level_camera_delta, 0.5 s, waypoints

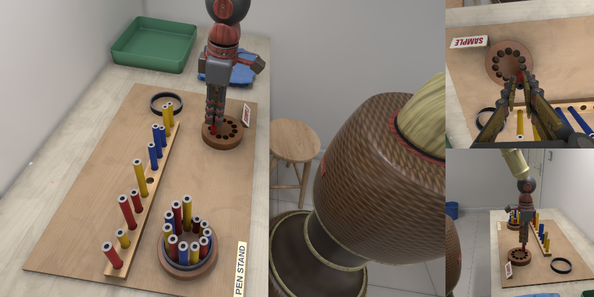R 27 453 505, 0 100 0, -16 0 -99, 14. Camera 553, 8 75 65, 99 -10 0

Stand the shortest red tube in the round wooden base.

R501513500500500500496
